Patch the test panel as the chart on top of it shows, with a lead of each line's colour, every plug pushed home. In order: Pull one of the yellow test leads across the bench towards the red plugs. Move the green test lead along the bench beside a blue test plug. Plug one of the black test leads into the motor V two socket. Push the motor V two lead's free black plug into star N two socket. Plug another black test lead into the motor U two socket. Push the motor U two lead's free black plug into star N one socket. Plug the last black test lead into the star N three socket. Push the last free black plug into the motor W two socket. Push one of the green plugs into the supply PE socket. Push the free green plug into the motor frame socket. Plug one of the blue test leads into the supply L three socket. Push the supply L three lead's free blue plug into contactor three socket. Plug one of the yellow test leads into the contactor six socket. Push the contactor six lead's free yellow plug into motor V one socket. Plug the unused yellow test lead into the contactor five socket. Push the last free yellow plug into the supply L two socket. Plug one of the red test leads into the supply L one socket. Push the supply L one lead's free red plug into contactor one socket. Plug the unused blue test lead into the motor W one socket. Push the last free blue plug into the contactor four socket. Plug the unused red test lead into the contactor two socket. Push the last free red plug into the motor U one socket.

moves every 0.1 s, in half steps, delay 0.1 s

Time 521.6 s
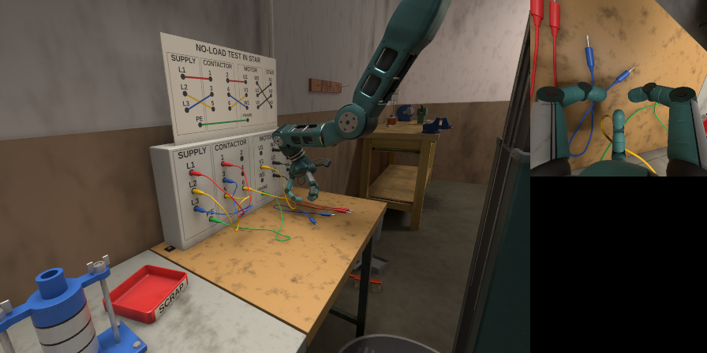C516 R535582449511586451427473437033t500473636i520512637m479512636e560512420

Rt500505498i495497497m504497497
R502500498500500500500t500501500i499499500m501500500
Rt500501499i497499499m502499499
R500500500t500508496i490494494m510494494
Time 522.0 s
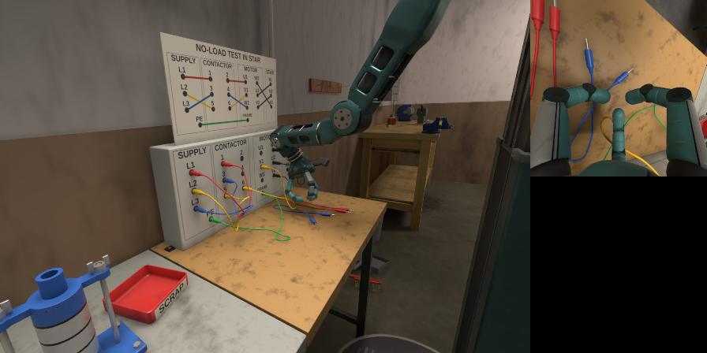C516 R535581449513585449426474438024t500478635i517510635m483510635e559511421

Rt500500501i500500501m500500501
Rt500500502i503502502
hold
hold
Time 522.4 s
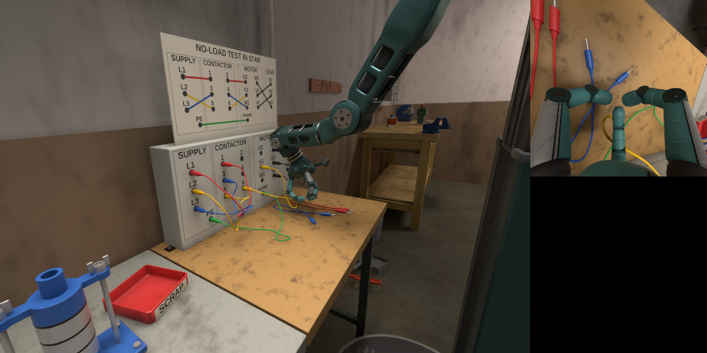C516 R535582449513585449426474438019t500480636i514508635m485509635e559511422

hold
R504512486
R508524471
R509530461500498500500
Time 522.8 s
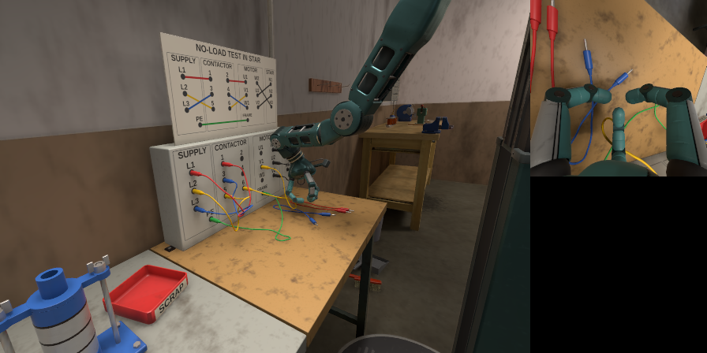C516 R535584446513585449426474438023t500480637i517510636m483510636e560512420

R509530463
R509530463
R509530465
R507528477
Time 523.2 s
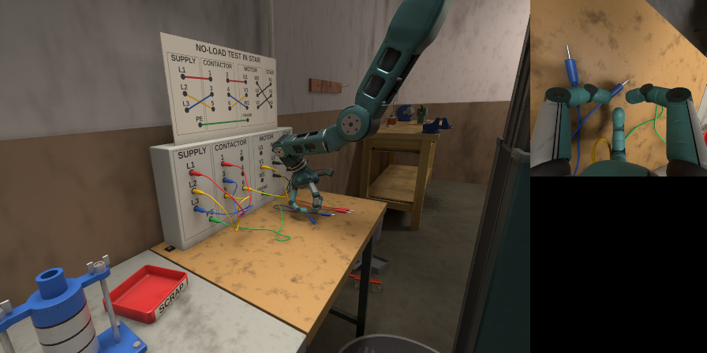C516 R537589439513585449427474437023t500480637i517510636m483510636e562514416

R504528488
R501524494
R500520498t500503500i498499500m502499500
R500514500t500506500i496498500m504498500
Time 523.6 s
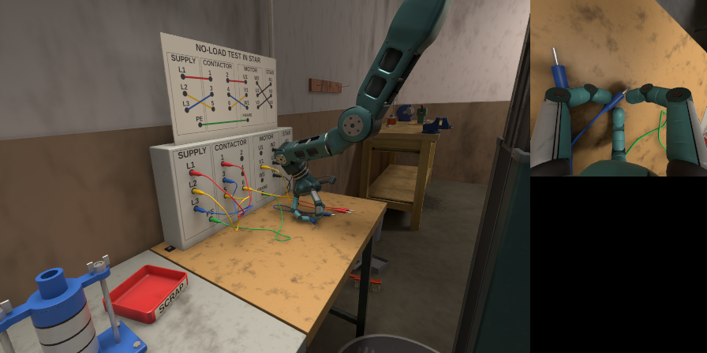C516 R538595437513585449427474437023t500480637i517510636m483510636e562515414

R500510500
Rt500504500i496498500m504498501
Rt500504500i496498500m503498501
Rt500499500i496498500m504498500
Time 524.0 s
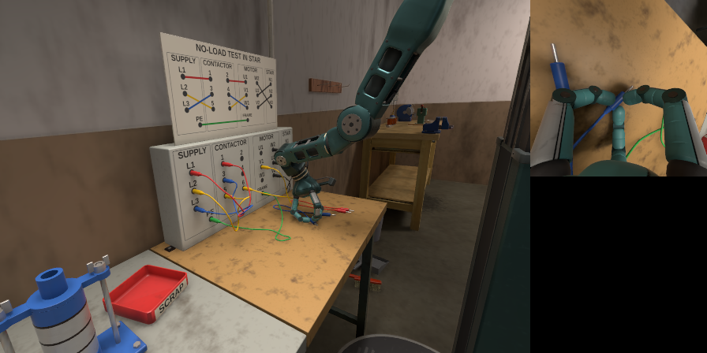C516 R537596437512585449427473437013t500486636i513508636m487508636e561514415

Rt500501499i498499499m502499499
Rt500503498i495497497m505497497
hold
hold
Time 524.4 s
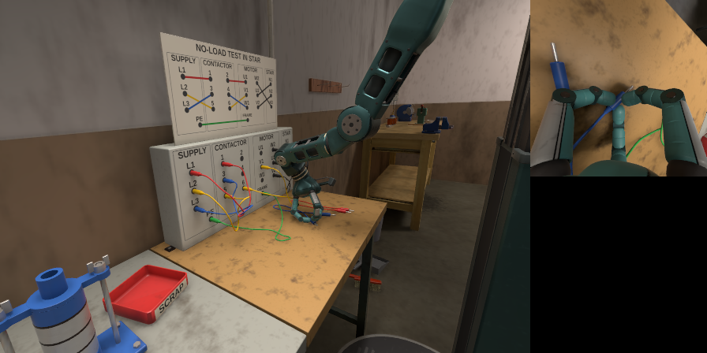C516 R537596437512585449427473437011t500486636i511506635m487507636e562514415

R505498497t500504498i497498499m505497497
R505490497t500505497i497498499m506496496
R502480498i497498498m507496495
R500472498t500504498i499499500m506497497
